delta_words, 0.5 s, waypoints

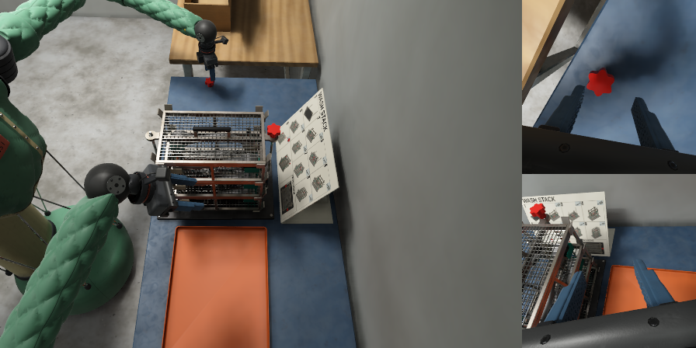R -119 783 429, 74 61 26, 33 0 -94, 60. L -162 1133 1224, 2 100 0, 40 -1 -92, 60. Base. Camera 1221, 5 85 53, 100 -5 0

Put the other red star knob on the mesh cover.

R right 0 L left 4 down 8 away 10 tipnear 1 tipleft 1 B500500500
